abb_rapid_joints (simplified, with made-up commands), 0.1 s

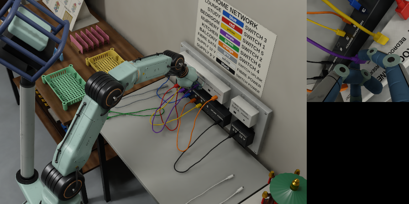R joints -11 17 78 -11 39 14, 656 103 230, 56 2 -83, 83 4 56, 19, tips 0 28 102, 13 1 144, -12 1 144. Torso joints 114. Base. Camera -269 -919 1465, 40 59 -70, 83 -56 1
MoveAbsJ [-11.4,17.2,78.5,-11.3,38.8,14.2], v10, fine, tool0;
g_MoveTo 19.5;
Set_thumb [0.0,28.3,102.1];
Set_index [13.0,1.4,144.0];
Set_middle [-11.8,0.7,143.6];
Set_torso [114.0];
Set_base [0.0,0.0,0.0];

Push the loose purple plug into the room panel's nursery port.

MoveAbsJ [-11.3,17.6,78.4,-11.5,37.5,14.4], v30, fine, tool0;
g_MoveTo 17.2;
Set_thumb [0.0,28.5,101.9];
Set_index [-9.9,-2.1,130.4];
Set_middle [11.2,-2.1,130.6];
Set_base [-0.1,0.0,0.0];
